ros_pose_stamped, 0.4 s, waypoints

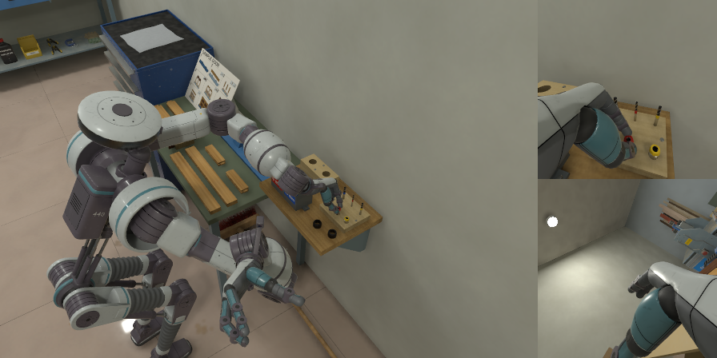R 109 -775 450, 2 -99 16, -97 2 23, 119, tips 21 -14 152, 30 130 154, 6 130 154. L 712 -430 57, 21 -49 -85, -92 -40 1, 1, tips 21 -42 153, 24 -74 155, 9 -54 87. Camera -142 -1095 1217, 45 57 -69, 78 -63 -1
right_pose: {position: {x: 0.1095, y: -0.7753, z: 0.4503}, orientation: {x: 0.513, y: -0.397, z: 0.479, w: 0.592}}
right_gripper: {position: 0.1190}
right_thumb: {thumb_x: 0.0213, thumb_y: -0.0137, thumb_z: 0.1519}
right_index: {index_x: 0.0299, index_y: 0.1297, index_z: 0.1536}
right_middle: {middle_x: 0.0058, middle_y: 0.1304, middle_z: 0.1545}
left_pose: {position: {x: 0.7123, y: -0.4300, z: 0.0570}, orientation: {x: 0.804, y: -0.527, z: 0.229, w: 0.154}}
left_gripper: {position: 0.0014}
left_thumb: {thumb_x: 0.0215, thumb_y: -0.0421, thumb_z: 0.1527}
left_index: {index_x: 0.0238, index_y: -0.0740, index_z: 0.1550}
left_middle: {middle_x: 0.0088, middle_y: -0.0538, middle_z: 0.0872}

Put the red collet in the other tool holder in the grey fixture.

right_pose: {position: {x: 0.1092, y: -0.7752, z: 0.4504}, orientation: {x: 0.513, y: -0.397, z: 0.479, w: 0.592}}
right_thumb: {thumb_x: 0.0212, thumb_y: -0.0135, thumb_z: 0.1519}
right_index: {index_x: 0.0300, index_y: 0.1295, index_z: 0.1536}
right_middle: {middle_x: 0.0057, middle_y: 0.1302, middle_z: 0.1545}
left_pose: {position: {x: 0.7092, y: -0.4130, z: 0.0921}, orientation: {x: 0.804, y: -0.527, z: 0.229, w: 0.153}}
left_gripper: {position: 0.0000}
left_thumb: {thumb_x: 0.0224, thumb_y: -0.0508, thumb_z: 0.1503}
left_index: {index_x: 0.0250, index_y: -0.0656, index_z: 0.1526}
left_middle: {middle_x: 0.0088, middle_y: -0.0536, middle_z: 0.0808}
